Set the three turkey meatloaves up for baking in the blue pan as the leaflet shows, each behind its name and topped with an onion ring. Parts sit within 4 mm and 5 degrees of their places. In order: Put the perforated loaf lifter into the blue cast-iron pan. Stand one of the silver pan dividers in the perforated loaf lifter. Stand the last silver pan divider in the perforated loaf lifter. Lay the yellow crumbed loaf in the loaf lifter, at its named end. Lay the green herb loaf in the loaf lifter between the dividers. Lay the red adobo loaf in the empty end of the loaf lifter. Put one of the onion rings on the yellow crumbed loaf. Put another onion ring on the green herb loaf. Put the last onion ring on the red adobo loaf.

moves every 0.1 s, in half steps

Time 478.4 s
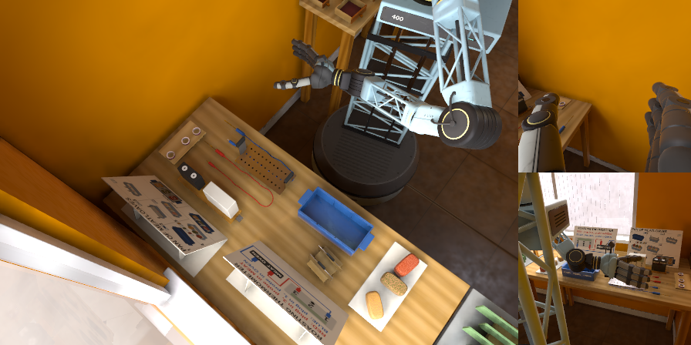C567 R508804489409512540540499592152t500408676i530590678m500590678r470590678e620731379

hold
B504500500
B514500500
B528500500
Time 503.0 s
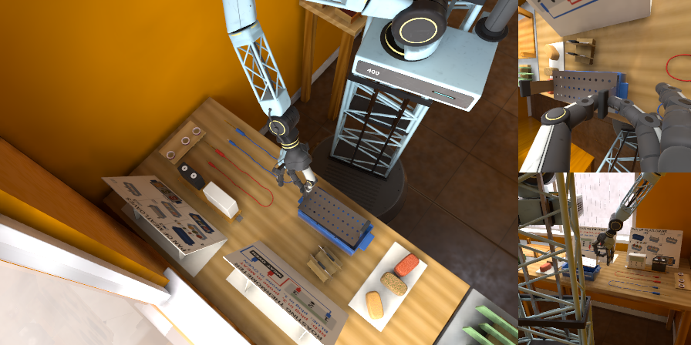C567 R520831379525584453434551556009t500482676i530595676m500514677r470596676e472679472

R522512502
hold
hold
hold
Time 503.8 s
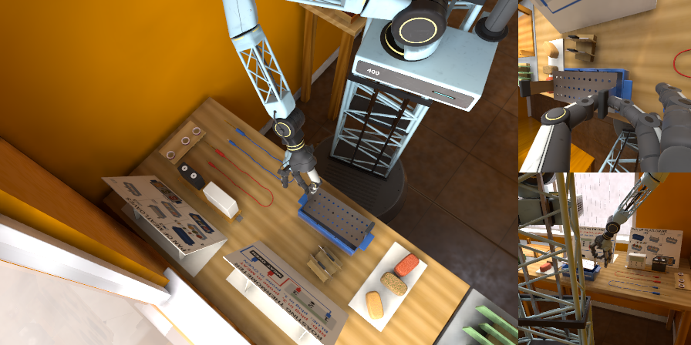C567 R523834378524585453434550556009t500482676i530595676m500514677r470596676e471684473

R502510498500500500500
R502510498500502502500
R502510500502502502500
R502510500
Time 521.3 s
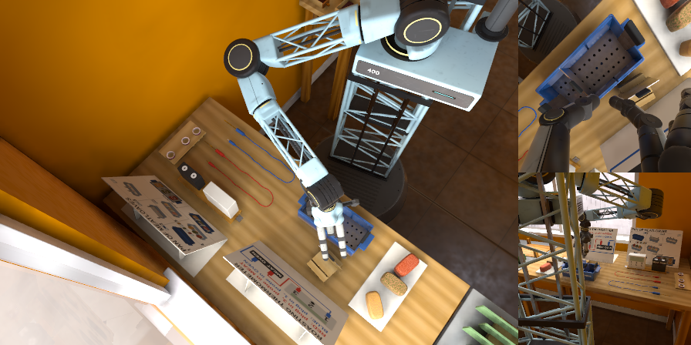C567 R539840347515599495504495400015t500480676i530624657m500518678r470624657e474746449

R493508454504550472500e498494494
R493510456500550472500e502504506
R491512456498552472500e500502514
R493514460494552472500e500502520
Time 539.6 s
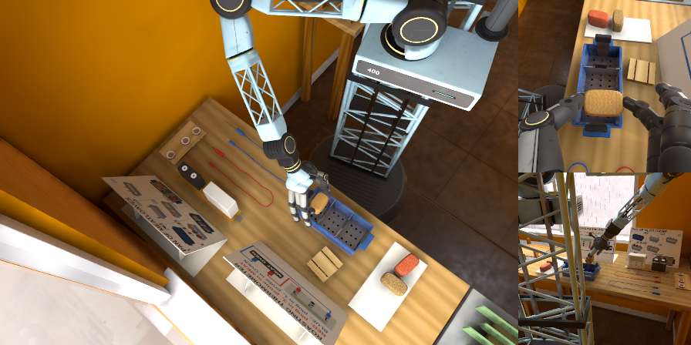C567 R531838369547579460437499423064t500453676i530594676m500540678r470594676e469700471

R500506520e502500522
Re502510516
R500498502
hold
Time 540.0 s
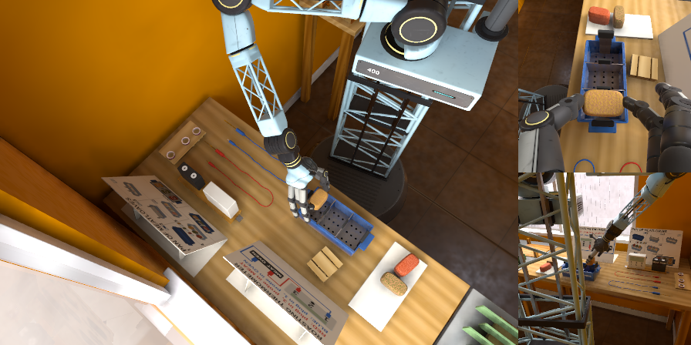C567 R531839372547579460435500424064t500453676i530594676m500540678r470594676e469701474

hold
hold
R500522498
R502546496
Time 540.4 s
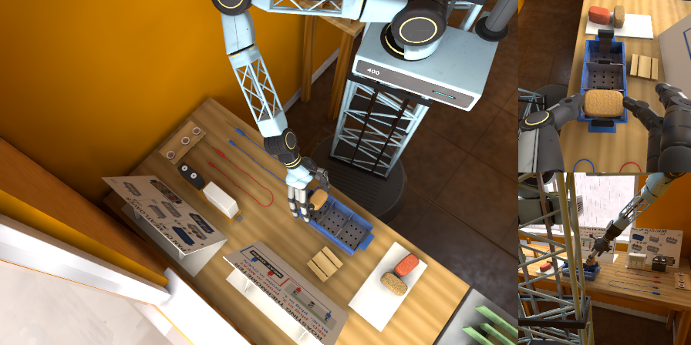C567 R531841372547579460435500424064t500453676i530594676m500540678r470594676e469702473

R502560496
R500560498
R500548500
R500534500
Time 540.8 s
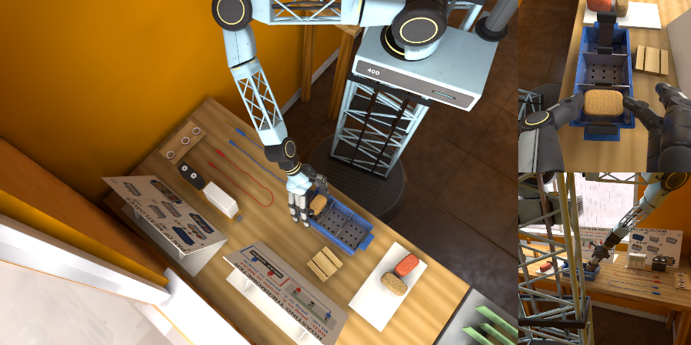C567 R531853371547579460436500424064t500453676i530594676m500540678r470594676e469713470

R500524500
R500520500
R500512500
R500504500t500506499m500491498
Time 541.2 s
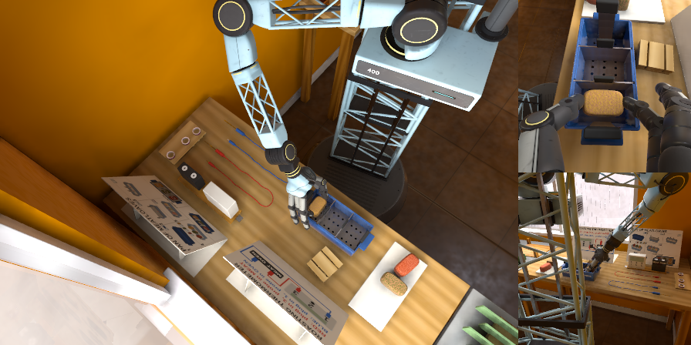C567 R531858371547579460435500424063t500453676i530594676m500540678r470594676e469717469

Rt500502500m500497500
Rt500499500m500501500
hold
Rt500499500
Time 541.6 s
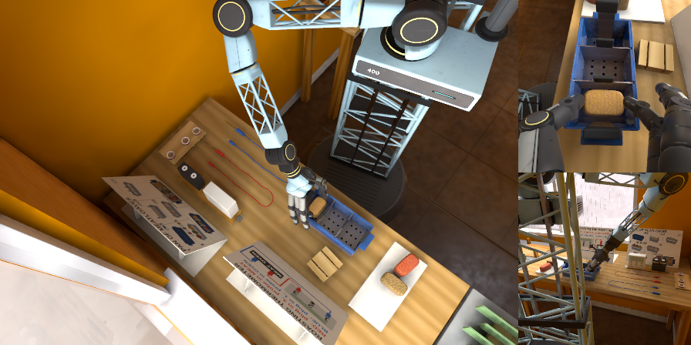C567 R531858371547579460435500424066t500453676i530594676m500542678r470594676e469717469

hold
Ri500502499m500501500r500502499
R500496500t500498500
R500478500
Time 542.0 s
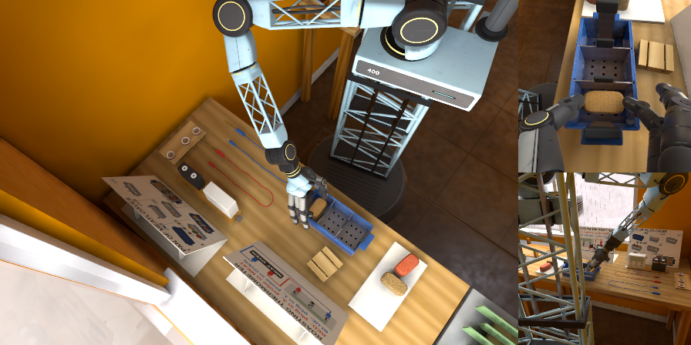C567 R531858371547579460435500424066t500453676i530595676m500542678r470595675e469716469

R500456498t500499500i500504498r500504498
R502444490500506500500i500512494m500502500r500512494e496444492
R506442480500512500500t500499500i500516491m500504500r500515492
R512454472500516500500t500496500i500516490m500507500r500519488
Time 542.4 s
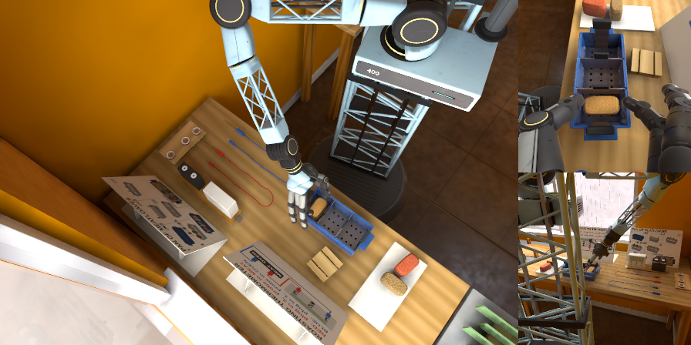C567 R532847369544579458432499427069t500451676i530606670m500544678r470606670e468704465

R518468466500518498500t500492500i500515490m500509500r500516489
R522474466500518498500t500489500i500511492m500511500
R522474470498518500500t500488500i500508494m500512500r500507495
R520474468498518500500t500490500m500510500r500504497e517442396
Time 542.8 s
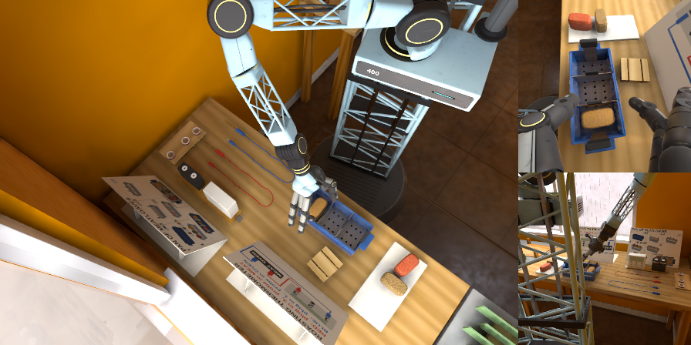C567 R535840362539579452422500437091t500441676i530621661m500556678r470622659e469687441

R527476458500522500500i500505496e521460402
R537476447500528500500m500503500e525470396
R543478439500530500500i500502498e532476386
R549480433500532500500m500501500e540482377
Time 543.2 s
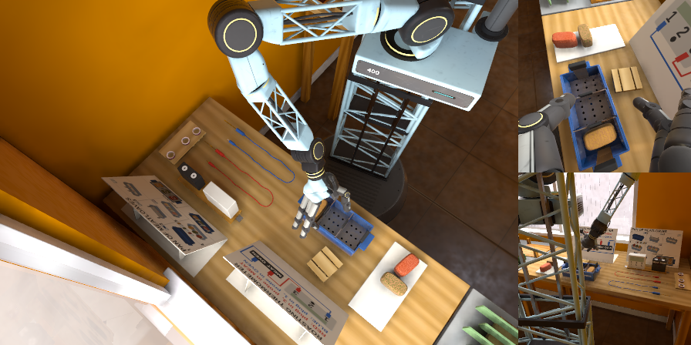C567 R542835351529579446412501453103t500436676i530625657m500562678r470625657e475680419

R555484429500536502500e546494373
R559488427500538502500e552504373
R565492425498540500500e560518371
R571496419498542500500e568530371
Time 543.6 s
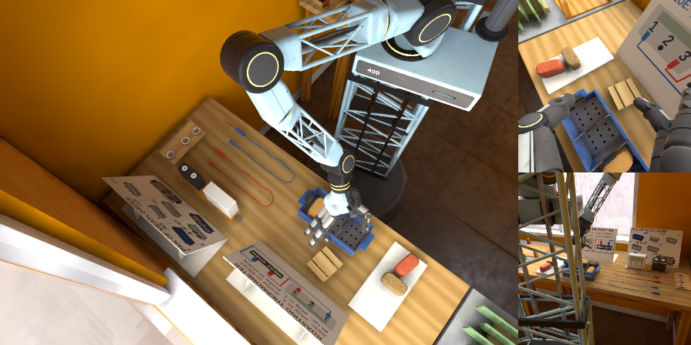C567 R552832337515579441403501476103t500435676i530625657m500562678r470625657e485680392

R579502417500544502500e574542373
R585508413500546502500e582554375
R587514411498548502500
R593526411498552500500
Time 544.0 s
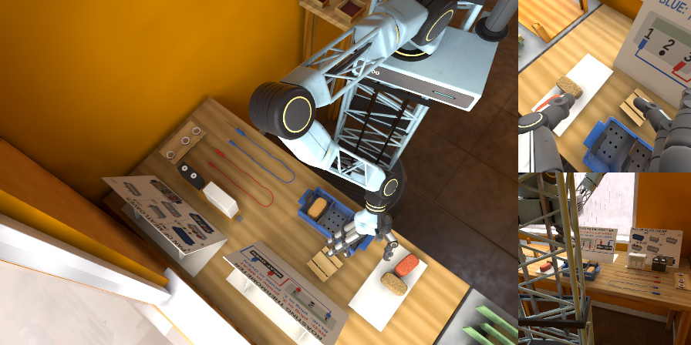C567 R570834317492579439401500514104t500435676i530625657m500562678r470624657e502691366

R597536415500554500500
R595550427500552502500
R589562443498548502500
R574570467498544500500
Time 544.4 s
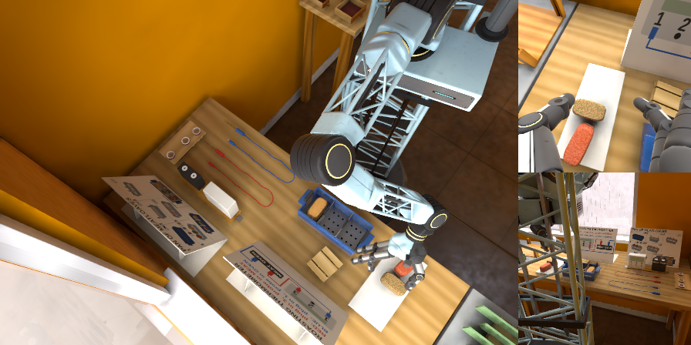C567 R587843302471579446411500546104t500435676i530625657m500562678r470624657e525712347

R554572487498536500500
R534558500498522500500
R520538506498512500500
R506518506
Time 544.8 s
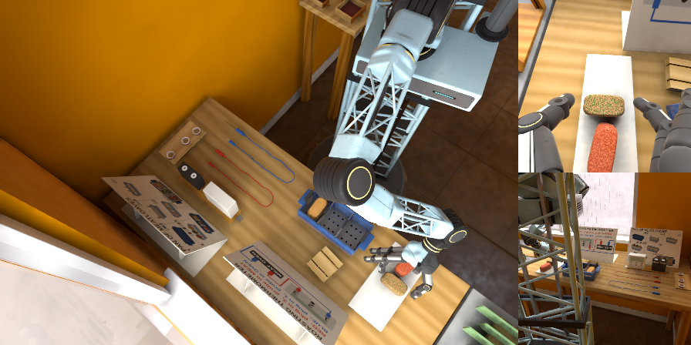C567 R597857300459579454425500566104t500435676i530625657m500562678r470624657e537729342

R500506502
hold
hold
R500514500t500502500m500498500
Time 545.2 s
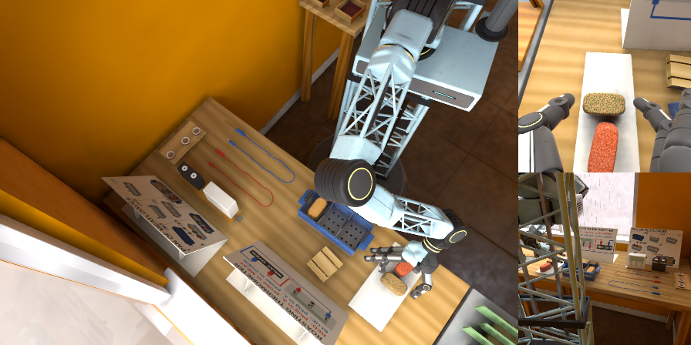C567 R597858300459578453425500566104t500435676i530625657m500562678r470624657e538729342

R500528500500500498500t500505500i500496503m500493500r500498501e500524506
R500534502t500503500i500499500m500497500r500500499e502528506
R500528500t500503500i500500501m500497500r500500499e502520504
R500516500t500501500i500503498m500502500r500502498
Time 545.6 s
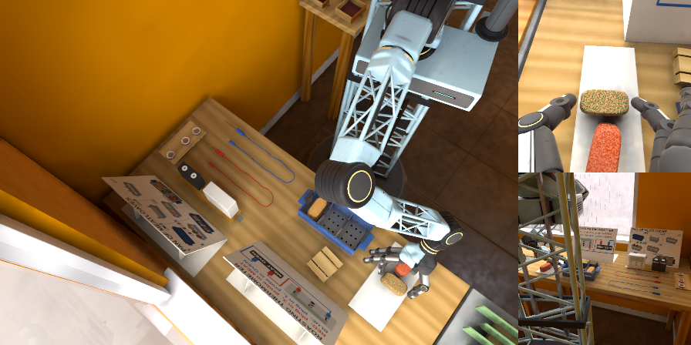C567 R597864300460579454425500566096t500439676i530623658m500558678r470623657e538734343

Rt500499500
Rt500499500r500501500
Rt500501500m500498500
R500500500t500505500m500494500
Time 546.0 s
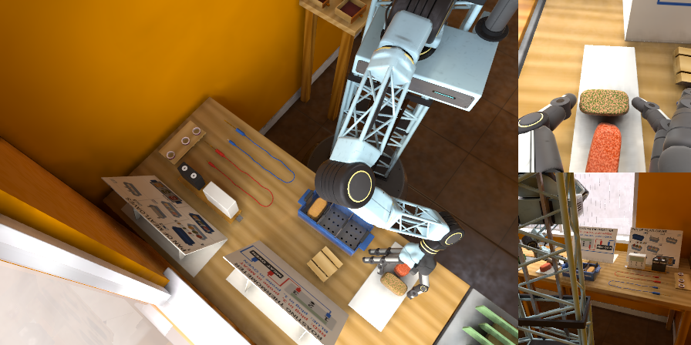C567 R597865300460579453425501566097t500438676i530625657m500559678r470625656e538735343

Rt500508500m500491500
Rt500511500m500489500
Rt500509500m500489500
Rt500507500m500501500
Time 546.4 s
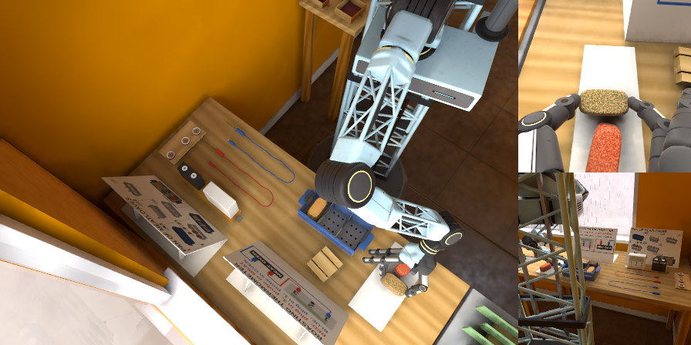C567 R597865300460579453425501566080t500447676i530625657m500550678r470625657e538735343

Rt500498500i500499501m500495500
Rt500501500i500497503m500490499r500497502
Rt500503500i500492507m500484498r500493506
Rt500506499i500491508m500487498r500493506
Rt500509499i500491507m500487498r500492506
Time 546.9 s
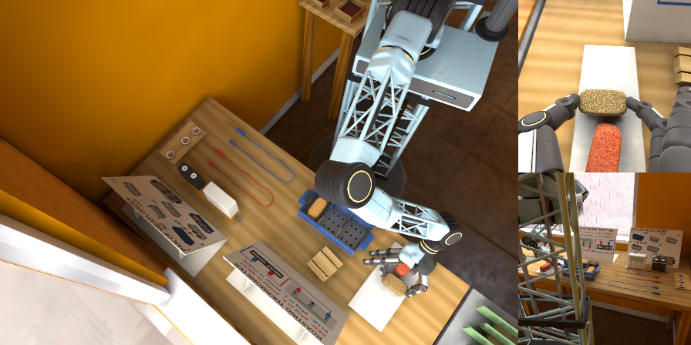C567 R597865300460579453425501566077t500446676i530619662m500546678r470619662e538735343

Rt500510499i500491506r500492506
Ri500492505m500488499r500492506
Ri500492505m500488499r500492505
Ri500492505r500492505
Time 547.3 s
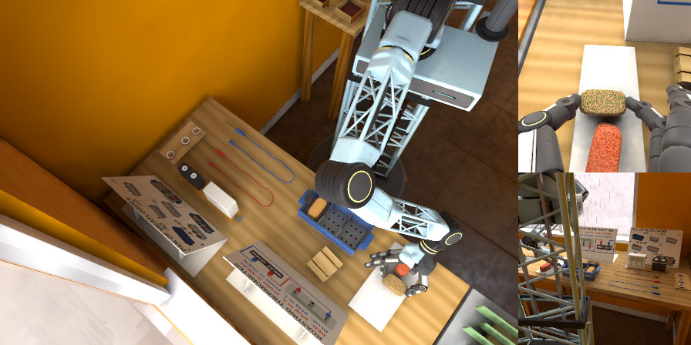C567 R597865300460579453425501566073t500448676i530609669m500545678r470611668e538735343

R500496500i500492505
R500482500t500509499i500494503m500487498r500494503
R498464502502496500500
R494440508502484500500t500509499i500497501r500495502
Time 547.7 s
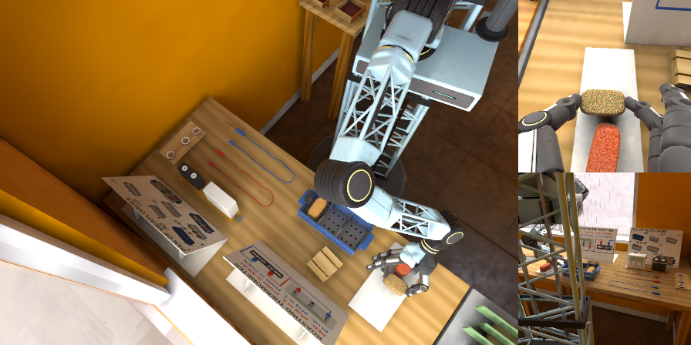C567 R597861300460579453424500565070t500449675i530600674m500543678r470601673e537732343

R486420516500472500500i500496501r500495502
R472414530500460500500t500509500i500496502r500495502
R459420545500450500500e421390537
R447430557500446500500
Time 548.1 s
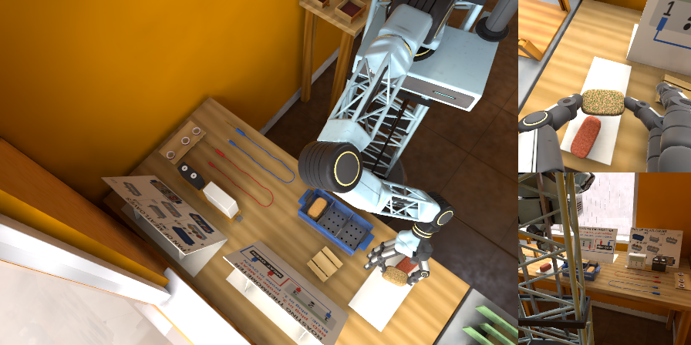C567 R593846305472579445411500546068t500451675i530596676m500542678r470596675e525711347

R439442567500446500500
R433454575502444500500
R431464579502444498500
R427474581500446498500
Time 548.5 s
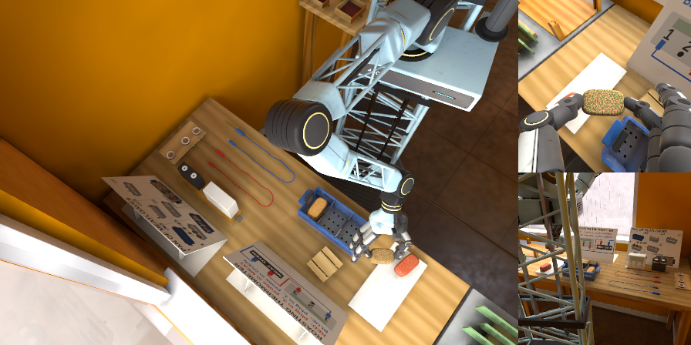C567 R579833322499579439400500501066t500452676i530595677m500542678r470595676e506689363

R425484581500446500500
R427492579502446500500e418448621
R431498577502448498500e422462629
R435504571502452498500e430476627
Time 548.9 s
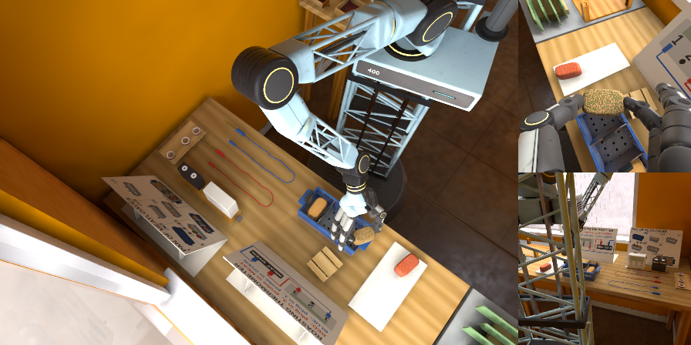C567 R565831338523579443407500463066t500452676i530595677m500541678r470595676e489678387

R439510565502456500500e438492623
R445514559502458500500t500508499m500487498e444508623
R451520553502462498500e448524623
R455524547500466498500e452540623
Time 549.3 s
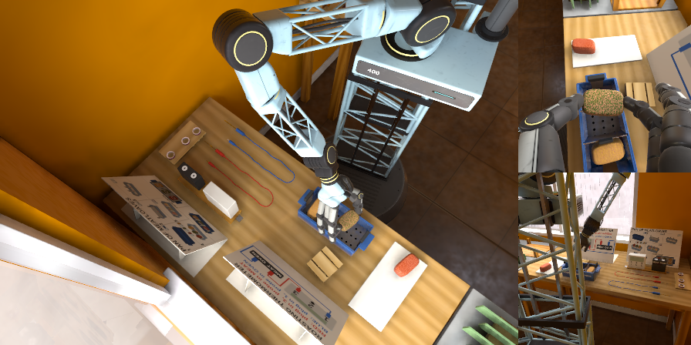C567 R555833350537579452421500438065t500452676i530595677m500541678r470595676e477678412

R461528539500470500500e458552617
R470532528502478500500
R484526516502486500500
R494512506
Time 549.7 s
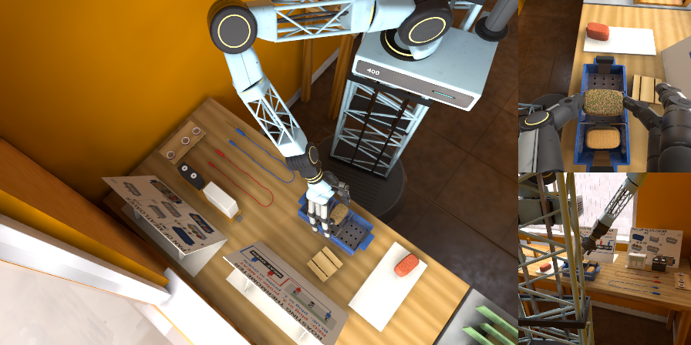C567 R548839358546579460435500424064t500452676i530595677m500540678r470595676e470689432

hold
hold
hold
R496520500
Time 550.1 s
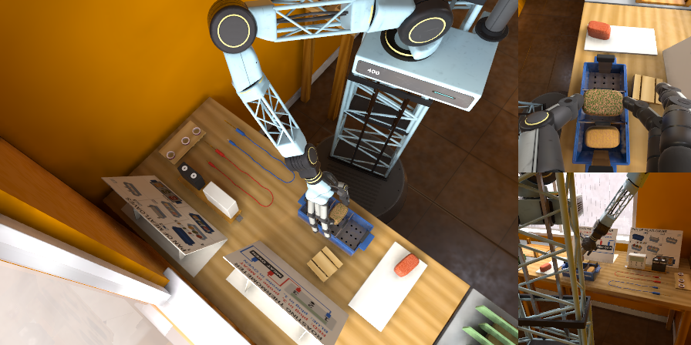C567 R547840358547579461436500423064t500452676i530595677m500540678r470595676e470690433

R494544500
R496556500
R496556500
R500546500
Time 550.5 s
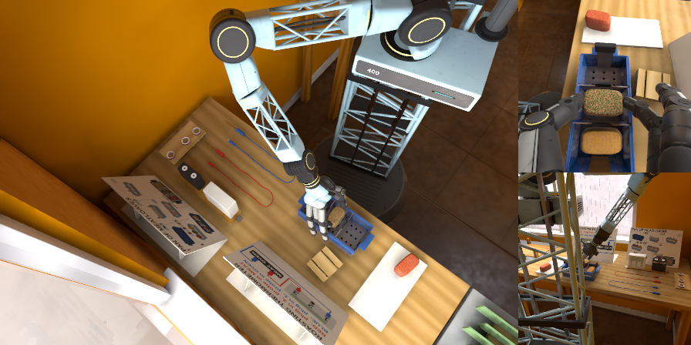C567 R546851358547579461436500423064t500452676i530595677m500540678r470595676e469701433

R500532500500500500500
R498524500
R500518502
R500510502
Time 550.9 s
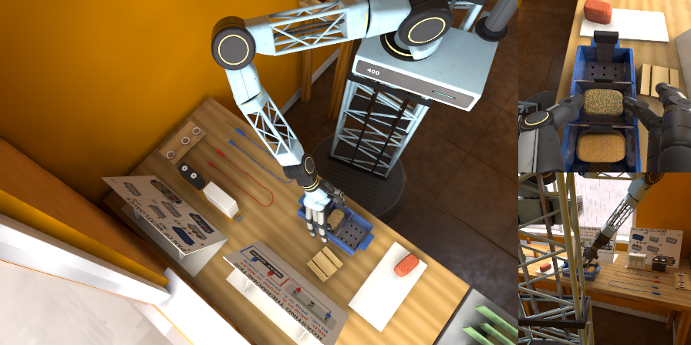C567 R546856358548579461436501423064t500453676i530595677m500540678r470595676e469707434

R500504500t500506499m500492499
Rt500502500m500497500
Rt500499500m500501500
hold
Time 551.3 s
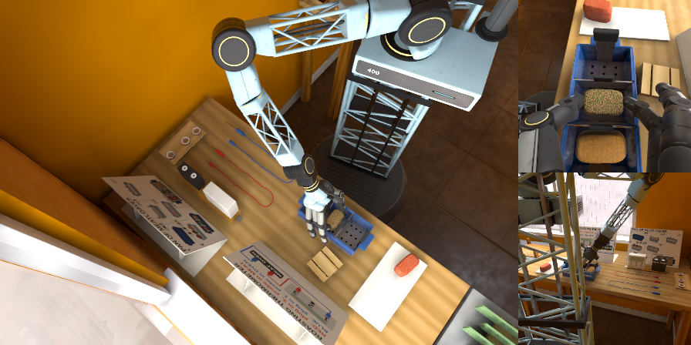C567 R546858358547579461436500423066t500452676i530595677m500541678r470595676e469708433

Rt500499500
hold
hold
R500478500
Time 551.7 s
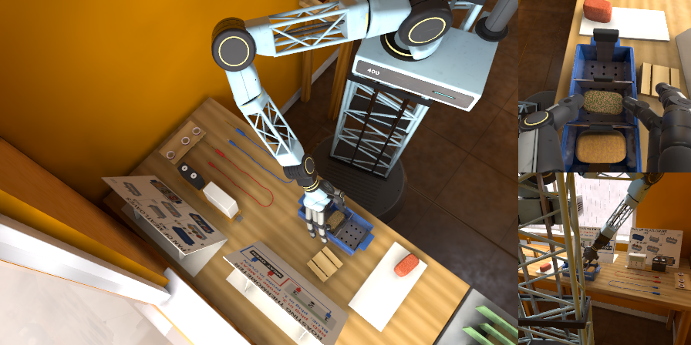C567 R546857358547579461436500423066t500452676i530595677m500541678r470595676e469707433

R502456500t500499500
R506446496i500511494m500503500r500511494
R518448490i500517491m500504500r500517491
R534454478502502502500t500496500i500519489m500507500r500517490
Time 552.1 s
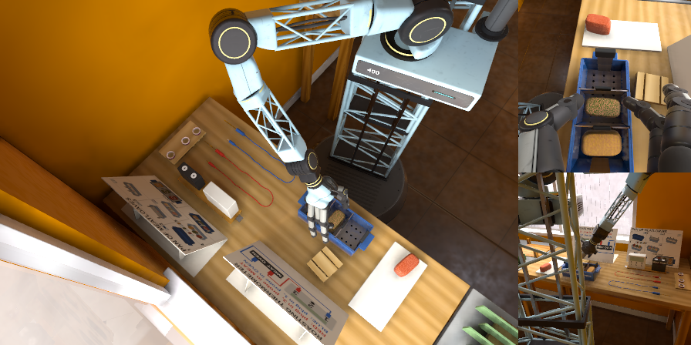C567 R549846357547579461435500424069t500451676i530608670m500544678r470608669e470696430

R548464467502504502500t500493500i500515489m500509500r500515490e534434386
R559472457502506502500t500490500i500512490m500511500r500513490e540456387
R569480455502506502500t500488500m500512500r500510492e544472389
R575484451502506504500t500488500i500506495m500512500r500506495e550480387
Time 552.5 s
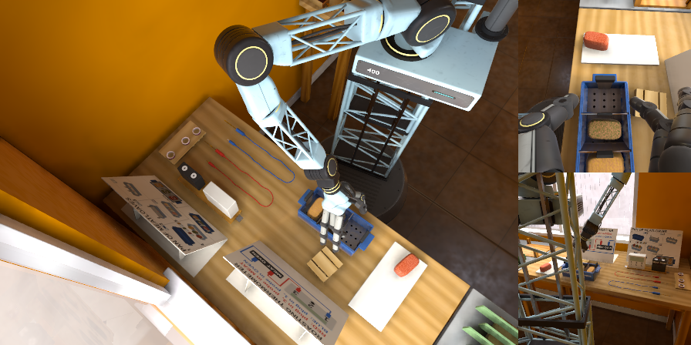C567 R562840348544581460432500426093t500440676i530622659m500557678r470622659e478685405

R587492443504506504500t500493500i500503497m500508500e554496389
R597496435504508504500e558510391
R603504433504508506500i500501499e561526395
R605514433504508506500e561544403
